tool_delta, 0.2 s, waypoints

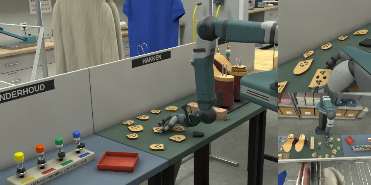R 65 627 1583, -86 50 -10, -11 0 99, 32, tips 15 14 124, 15 78 125, 6 43 68. Base. Camera 1440, -1 28 96, 100 4 0

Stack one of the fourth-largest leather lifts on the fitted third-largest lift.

R517501486500500500485t500505499i500495500m500500501 B500500500
